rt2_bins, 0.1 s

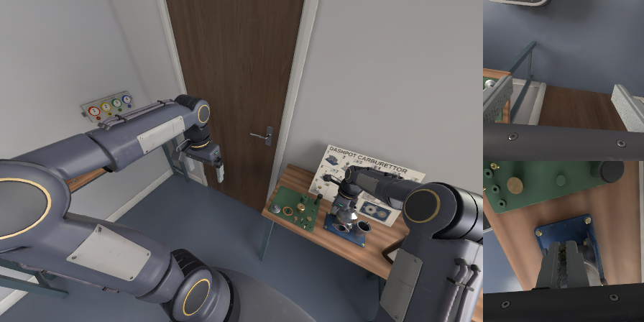R 569 -167 95, 1 0 -100, 97 -25 1, 6. L 331 315 338, 0 0 -100, 0 100 0, 110. Base. Camera 47 37 742, 66 32 -68, 44 -90 0

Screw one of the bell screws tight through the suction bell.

0 128 128 128 128 128 122 255 128 128 128 128 128 128 0 128 128 128
